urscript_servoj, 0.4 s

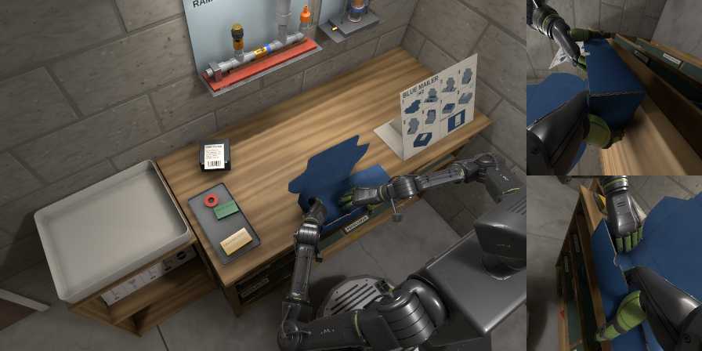R joints 47 43 -80 119 33 -51 32, 386 -51 792, 6 5 -100, 66 75 8, 96, tips 15 -12 123, 21 97 127, 4 107 125, -12 107 122, -28 105 102. L joints 20 40 -41 110 50 -42 -65, 474 109 802, 68 -2 -73, 3 100 -1, 19, tips 15 -30 125, 21 -64 125, 4 -64 125, -13 -64 121, -27 -67 110. Torso joints 408. Base. Camera 98 551 1990, 43 -28 -86, -53 -85 0
servoj([0.8242, 0.7558, -1.3879, 2.0728, 0.5685, -0.8893, 0.5649]) # right
rq_move(0) # right
set_thumb([0.015, -0.012, 0.123]) # right
set_index([0.021, 0.097, 0.127]) # right
set_middle([0.004, 0.107, 0.125]) # right
set_ring([-0.012, 0.107, 0.122]) # right
set_little([-0.028, 0.105, 0.102]) # right
servoj([0.3428, 0.7005, -0.7184, 1.9202, 0.8676, -0.7321, -1.1309]) # left
rq_move(205) # left
set_thumb([0.015, -0.030, 0.125]) # left
set_index([0.021, -0.064, 0.125]) # left
set_middle([0.004, -0.064, 0.125]) # left
set_ring([-0.013, -0.064, 0.121]) # left
set_little([-0.027, -0.067, 0.110]) # left
set_torso([0.408])
set_base([0.000, 0.000, 0.0000])

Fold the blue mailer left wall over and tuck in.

servoj([0.8346, 0.7334, -1.4093, 2.0402, 0.6042, -0.9353, 0.5548]) # right
rq_move(37) # right
set_thumb([0.015, -0.013, 0.123]) # right
set_index([0.022, 0.099, 0.126]) # right
set_middle([0.003, 0.097, 0.127]) # right
set_ring([-0.012, 0.106, 0.122]) # right
servoj([0.3613, 0.7156, -0.7211, 1.9484, 0.8880, -0.7894, -1.1033]) # left
rq_move(188) # left
set_thumb([0.015, -0.027, 0.125]) # left
set_index([0.021, -0.067, 0.125]) # left
set_middle([0.004, -0.066, 0.125]) # left
set_ring([-0.013, -0.068, 0.121]) # left
set_little([-0.027, -0.069, 0.110]) # left
set_base([0.000, 0.000, -0.0003])
